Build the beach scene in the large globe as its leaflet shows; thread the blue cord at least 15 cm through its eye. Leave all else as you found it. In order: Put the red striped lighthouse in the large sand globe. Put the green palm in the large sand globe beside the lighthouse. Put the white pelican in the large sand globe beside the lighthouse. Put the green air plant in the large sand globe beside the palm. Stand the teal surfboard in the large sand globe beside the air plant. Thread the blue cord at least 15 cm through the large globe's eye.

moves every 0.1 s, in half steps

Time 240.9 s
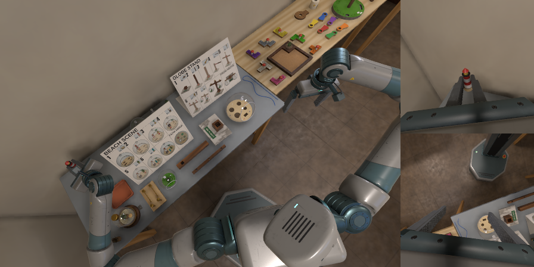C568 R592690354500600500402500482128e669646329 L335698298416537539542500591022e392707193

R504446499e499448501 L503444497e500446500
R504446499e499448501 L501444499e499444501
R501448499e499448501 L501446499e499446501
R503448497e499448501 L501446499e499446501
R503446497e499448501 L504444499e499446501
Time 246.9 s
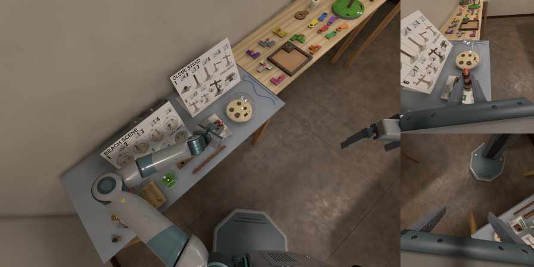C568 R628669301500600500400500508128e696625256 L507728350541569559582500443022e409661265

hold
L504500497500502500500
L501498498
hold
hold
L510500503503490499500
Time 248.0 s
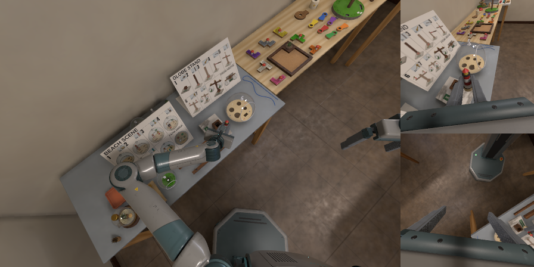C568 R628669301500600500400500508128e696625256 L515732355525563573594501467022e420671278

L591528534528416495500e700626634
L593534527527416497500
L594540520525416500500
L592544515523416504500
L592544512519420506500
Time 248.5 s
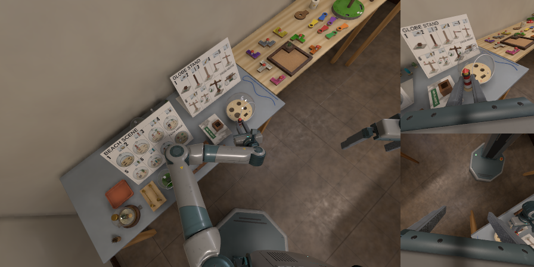C568 R628669301500600500400500508128e696625256 L534740362479550584597500524022e464694301

L589542508516426509500e753526538
L582536509514430508500e747462533
L569522520513438510500e726440518
L559508530512444507500e703464494
L544502532507456504500
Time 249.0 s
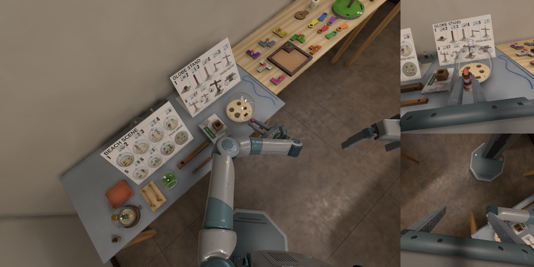C568 R628669301500600500400500508128e696625256 L550747366438538569574501567022e512693306

L529498525503470502500
L514498517502484501500
hold
hold
hold
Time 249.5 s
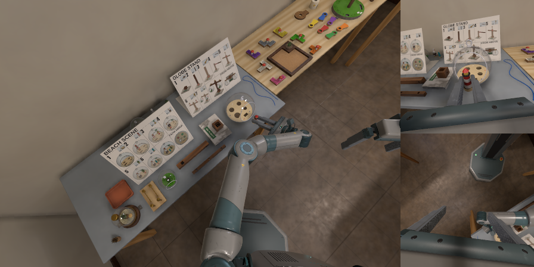C568 R628669301500600500400500508128e696625256 L554747370429536560565500576022e526694303

hold
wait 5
L495498497
hold
L494498499
hold
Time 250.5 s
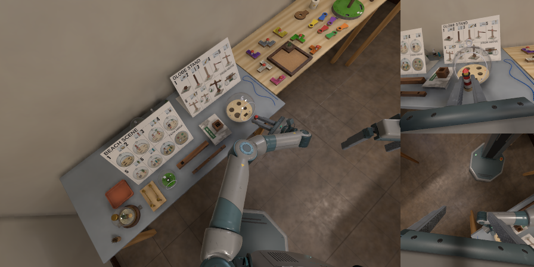C568 R628669301500600500400500508128e696625256 L554747370429536560565500576022e526694303

L497498498
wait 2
L491498504
L483500511
L468502525
L454504536
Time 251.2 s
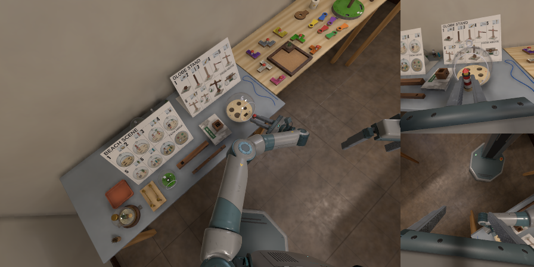C568 R628669301500600500400500508128e696625256 L551748372429536560564500576022e524694303

L445506545
L440506549
L440508549501502498500
L439508548
L442512546
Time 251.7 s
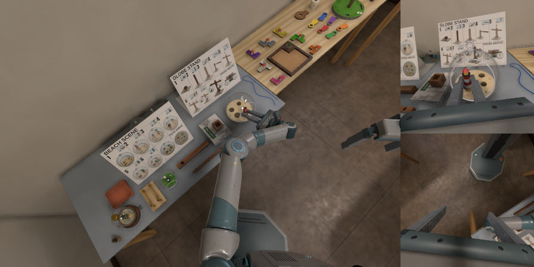C568 R628669301500600500400500508128e696625256 L539750383429537560565500576022e517694305

L444512542
L449514538
L451514535
L454512529
L459510525
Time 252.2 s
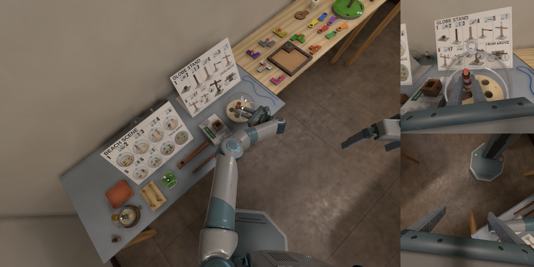C568 R628669301500600500400500508128e696625256 L529753391429537560565500576022e512695305

L462508522
L463508521
L470506517
L477504512
hold
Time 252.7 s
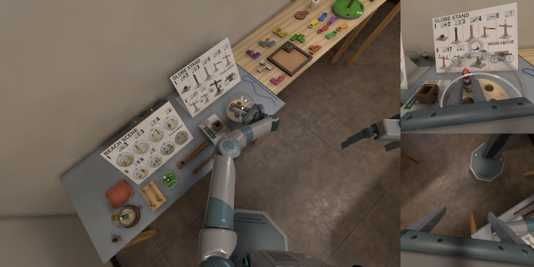C568 R628669301500600500400500508128e696625256 L523755395429537560565500576022e510696305

hold
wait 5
L497498498
L497502498
L497506498
L498510499
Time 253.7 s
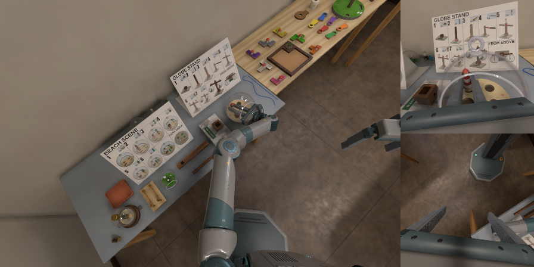C568 R628669301500600500400500508128e696625256 L523756395429537560565500576022e509696305

L498510499
L499510497
L497512496
L497512496500500500500
L497510498
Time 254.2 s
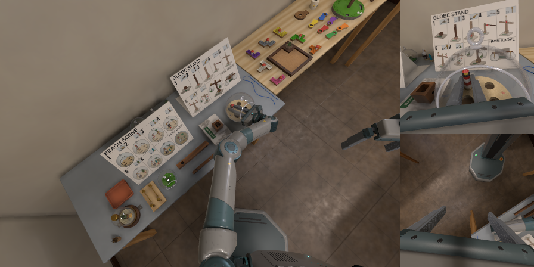C568 R628669301500600500400500508128e696625256 L523758395429537560565500576022e511698305

hold
hold
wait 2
L497498498
hold
hold
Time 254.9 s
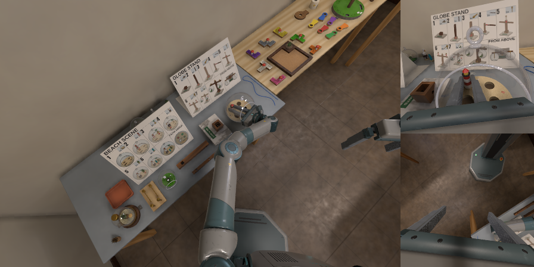C568 R628669301500600500400500508128e696625256 L523758395429536560565500576022e511698304

hold
hold
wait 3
L499498497500500500510
hold
hold
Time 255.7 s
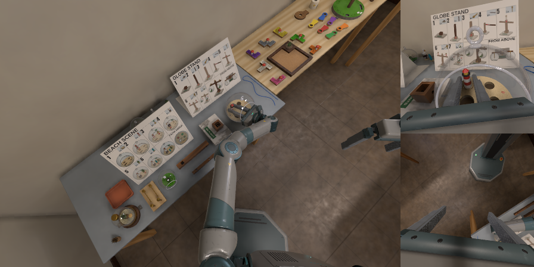C568 R628669301500600500400500508128e696625256 L523759395429537560565500576032e511698304

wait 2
L501496494
L507492488
L517486482
L525478475
L537474466
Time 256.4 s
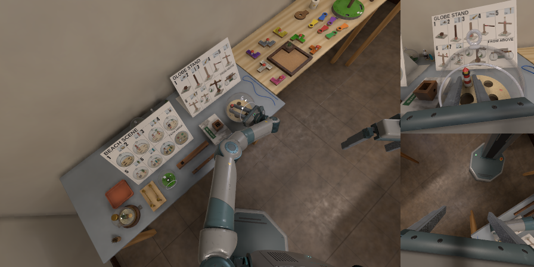C568 R628669301500600500400500508128e696625256 L526757393429537560565500576032e511697305

L547472460
L558472454
L565472449
L571474443
L574476438
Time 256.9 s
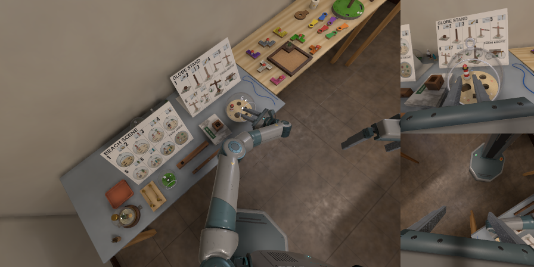C568 R628669301500600500400500508128e696625256 L538752384429537561565500576032e515696305

L569478433
R497498498 L565482433
L550486443
L535490458
L519492474
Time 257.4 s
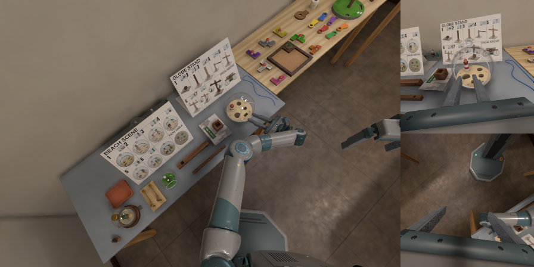C568 R628669301500600500400500508128e696625256 L550749372429537561565500576032e522696303

hold
L501498494
hold
hold
L497494496500500500508
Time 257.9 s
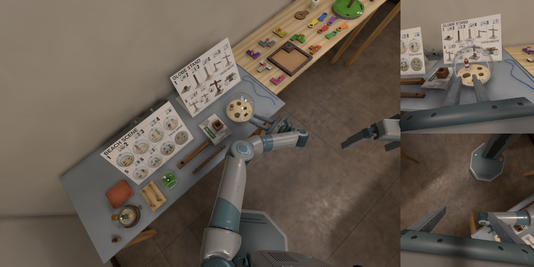C568 R628669301500600500400500508128e696625256 L551748371429537560565500576036e523696303

L495480497500502500500
L493460496502504501500e486468513
L487426495502510501500e468422528
L481394494503514502500e457382536
L471374491503518504500e446360536
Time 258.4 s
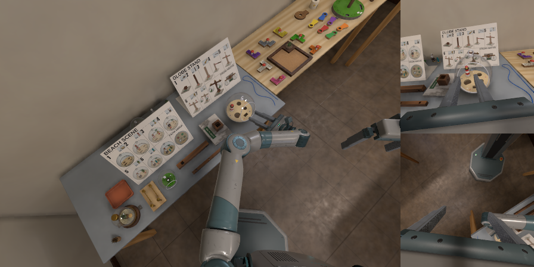C568 R628669301500600500400500508128e696625256 L550736370433535565570500572040e518686307

L460372489503518504500e434356527
L437388486503516504500e425366520
L410412484504516505500e416366511
L384438481504514505500e402382503
L367454481506512506500e388402495
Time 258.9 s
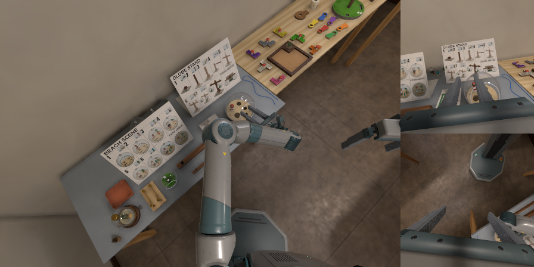C568 R628669301500600500400500508128e696624256 L535717368441531575579500562040e502658311

L356464479506512506500
L353468480506512506500
L353468480506512506500
L356470479506512506500
L357470477507512504500e352474457
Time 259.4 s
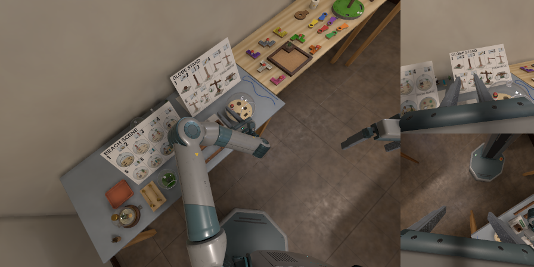C568 R628669301500600500400500508128e696625256 L506711365448525582584500554040e474645307

L357468477507514504500
L357470477509514505500
L357468477509514505500e349486422
L359470478509514505500
L359468478509514505500
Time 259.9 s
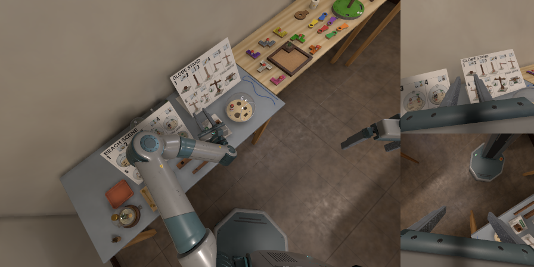C568 R628669301500600500400500508128e696625256 L477704361456519588589500545040e443641293

L359468478509514505500
L359468478509514505500
L360470477509514505500e352524347
L361470478510514503500e354550327
L361470478510514503500e364570312
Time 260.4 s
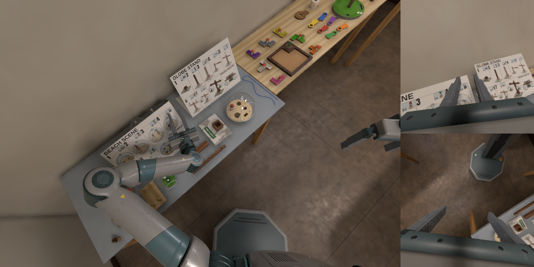C568 R628669301500600500400500508128e696625256 L448699358464512593593500536040e412643265

L361468478510514503500e382586301
L361466478510516503500
L360466477510516503500
L361468475510516503500
L362468476510516503500
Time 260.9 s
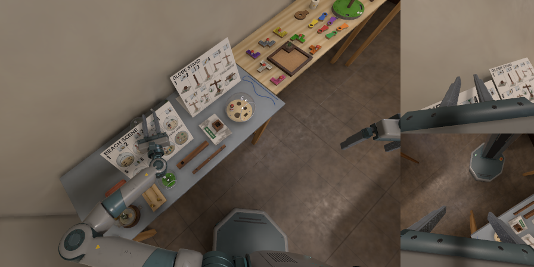C568 R627669301500600500400500508128e696625256 L419692354474506596597500526040e392662224

L362470476510516503500e492608358
L361474475508516502500e502590385
L362484471502516501500e506564403
L364498465496518500500
L367508460491518500500
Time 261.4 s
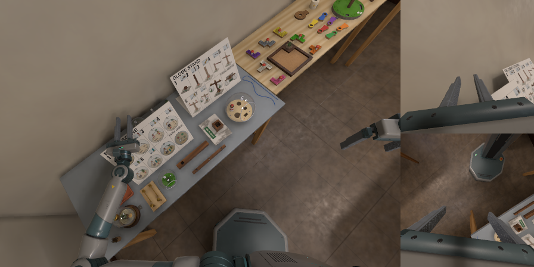C568 R627669301500600500400500508128e696625256 L393690350484504599599500516040e391679199

L366514457488520498500
L367516456485520498500
L367518456485520498500
L369520457484520500500
L370522457482520499500
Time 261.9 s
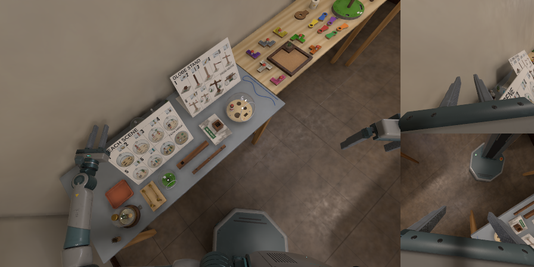C568 R627669301500600500400500508128e696625256 L363694341500515599600500500040e391673194

L374526459481518501500
L382532457481518501500
L408552456483514502500
L438576454484508500500
L474602456486504501500
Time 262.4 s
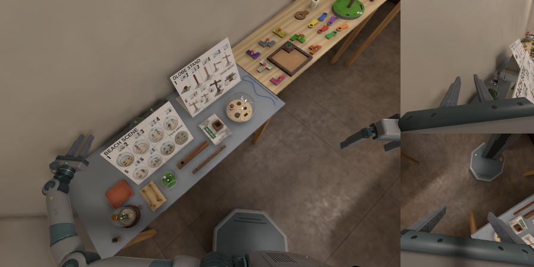C568 R627669301500600500400500508128e696625256 L343706333511527596599499489040e390669205

L498620458487500502500
L514634458487498502500
L520640456487498502500e501498510
L522642457486498501500e500492525
L522640457485498503500e501490539
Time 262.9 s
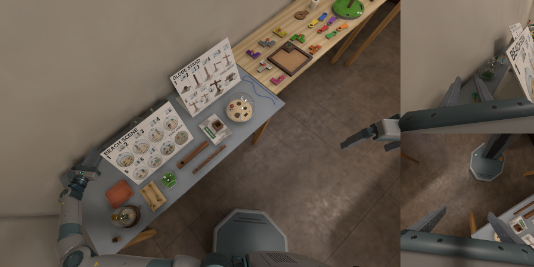C568 R627669301500600500400500508128e696625256 L345733325510535593599500490040e390669207

L520632461486498501500e502496549
L516618463487496502500e503502552
L512590470e504506546
L510560478495498502500
L505532487
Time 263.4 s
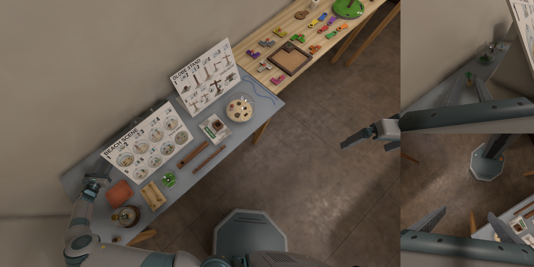C568 R627669301500600500400500508128e696625256 L348754319508541591600500491040e391669215

L504512493497500501500
L502502497
hold
hold
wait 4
L505496498
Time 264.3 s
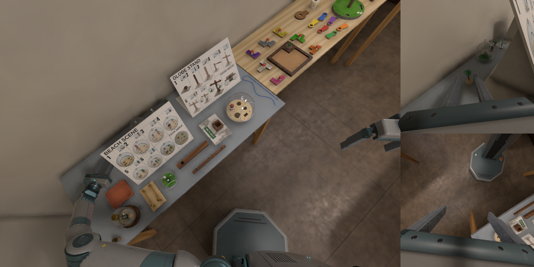C568 R627669301500600500400500508128e696625256 L348755319508542590600500491040e391670216

L507496499
hold
hold
hold
L504506509
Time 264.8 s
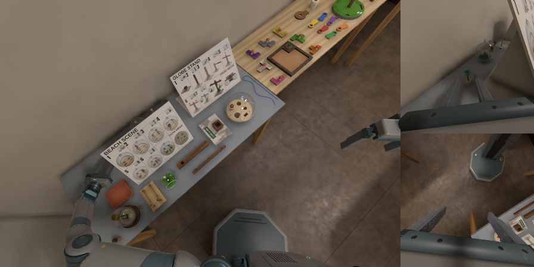C568 R627669301500600500400500508128e696625256 L349755319508542590600500491040e391670216

L504518521e507514541
L508534539e512532564
L508544552e517546576
L508546555e520554575
L508542551e521554562
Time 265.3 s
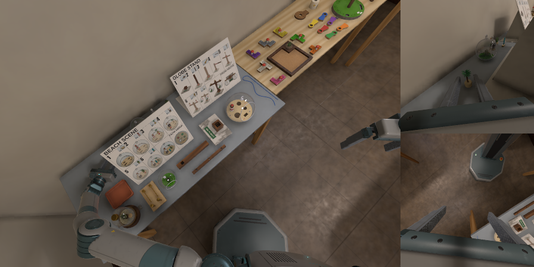C568 R627669301500600500400500508128e696625256 L350762328509542590600500491040e393675227

L506530538e517544539
L506516526
L504506514
L502500505
hold
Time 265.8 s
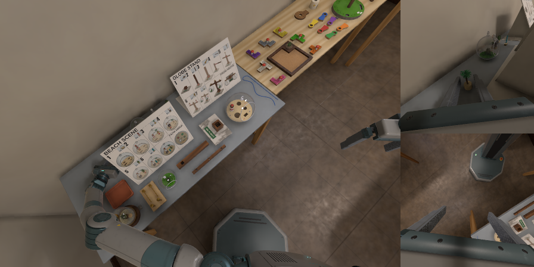C568 R627669301500600500400500508128e696625256 L350766332508542590600500491040e395681232

hold
hold
L503496499500500500460
hold
hold
hold
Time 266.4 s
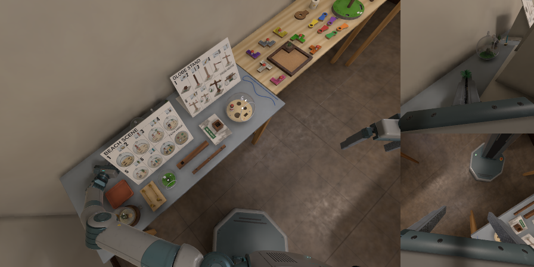C568 R627669301500600500400500508128e696625256 L350766333508542590600500491005e395681232

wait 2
L501488498
L499474497
L496444500503500499500
L491416500505500498500
L485384503507502499500
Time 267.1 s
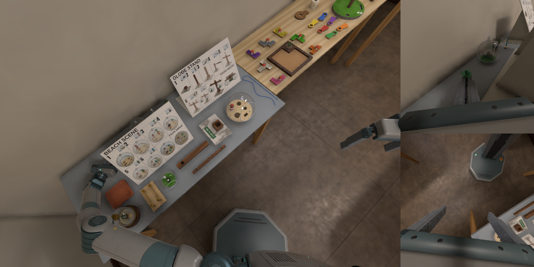C568 R627669301500600500400500508128e696625256 L349759333508542591600500491005e394677229

L482366504510502499500
L481356505512502500500
L478352506512502500500
L478350506512502500500
L476350505512502500500
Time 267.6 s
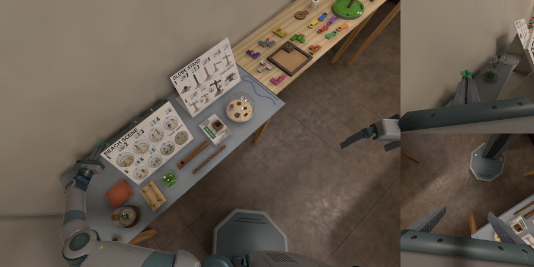C568 R627669301500600500400500508128e696625256 L345732335509535593600500490005e391668217

L476350505513502498500
L478352506513502498500
L489358508513500498500
L508372511514498499500
L541398516516494500500
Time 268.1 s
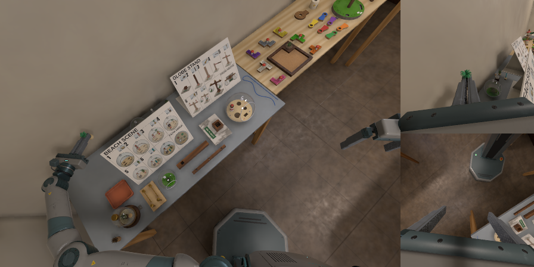C568 R627669301500600500400500508128e696625256 L341706336510529595599499489005e390664210

Re498500503 L575422521516490500500e499494436
L606446527518486501500
L620460528518484501500
L613472524514484499500
L597480520512488500500
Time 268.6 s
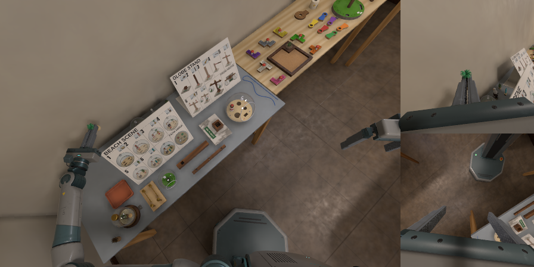C568 R628669301500600500400500508128e696625256 L358692342501517598600501499005e390664197

L583484516510490499500
L576486515509490500500
L575486514509490500500
L573484513509492500500
L574482516509492500500
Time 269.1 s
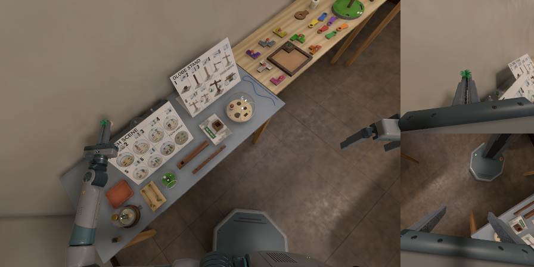C568 R627669301500600500400500508128e696625256 L376689346492510599600500508005e391674194

L582482518511490501500e505550519
L602480522512486502500
L620480523512484502500e501520544
L632486521509484500500e494478561
L635498516504486500500e489434577
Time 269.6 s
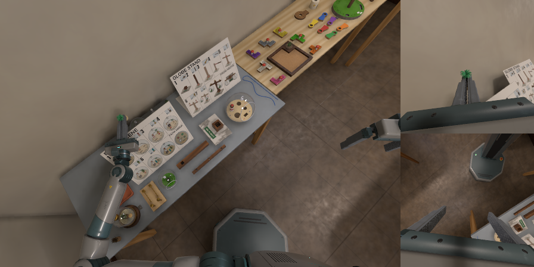C568 R627669301500600500400500508128e696625256 L396687350483503598598500517005e392681200

L637512512498488499500e492412596
L639522509494488499500
L641528510492488498500
Re499502502 L639532509490488497500e520434649
L639534509490488497500e532458660
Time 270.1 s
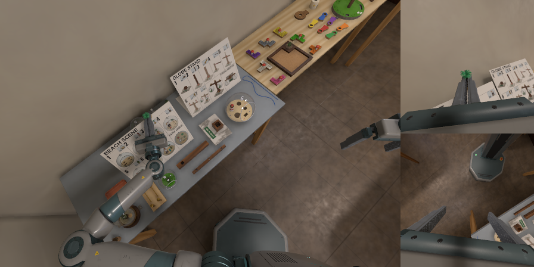C568 R627669301500600500400500508128e696625256 L423691353474506596597500526005e392664222

L623530505490488497500e538480645
L589522501
L544510499
hold
hold
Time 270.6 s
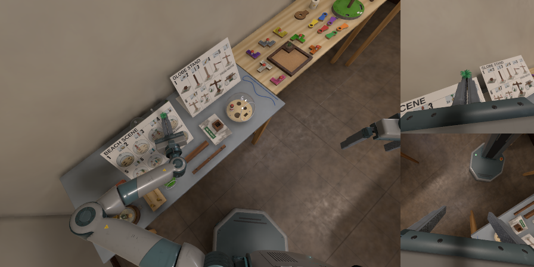C568 R628669301500600500400500508128e696625256 L439695354469511595595500531005e396661240

hold
L501498498
hold
hold
L501498498
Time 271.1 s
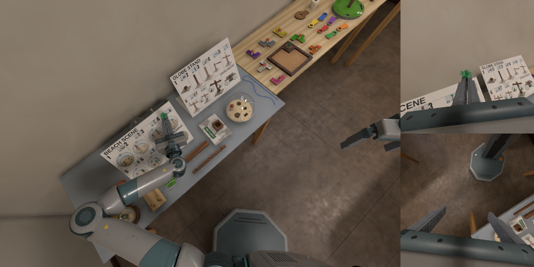C568 R628669301500600500400500508128e696625256 L439696354469511595595500531005e396661240

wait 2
L501498498
hold
L501498498
L505498498500498500500
L540508502498496499500
L582518505494492499500
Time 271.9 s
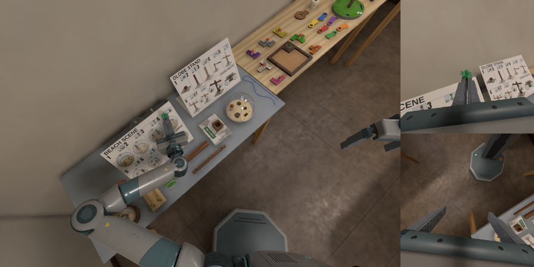C568 R627669301500600500400500508128e696625256 L442696354468511594595500532005e397661242

L620526507492490498500
L635530509490488497500e598488669
L640532507490486497500
L640532507490486497500
L639532504489486496500
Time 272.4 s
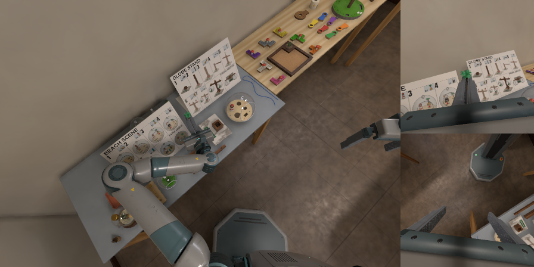C568 R628669301500600500400500508128e696624256 L469703357461518590592500540005e416660273

L638532506491486495500
L638532506491488495500e646524620
L640534507491488495500e654522609
Re499504502 L640534507490488494500e672480603
L641532505490488494500e685448592
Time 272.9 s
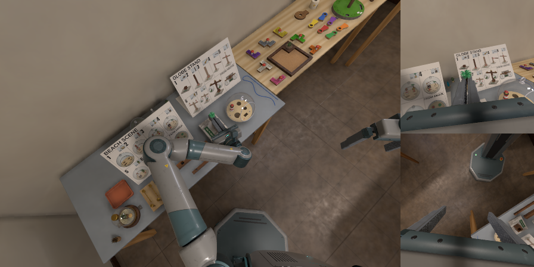C568 R628669301500600500400500508128e696625256 L497711359454526585588500548005e446663298

L638528506491488495500e691438577
L637528505491486495500e683462558
L637530505490486494500e671484543
L637532505490488492500e667494529
L636534507490488492500e667484517
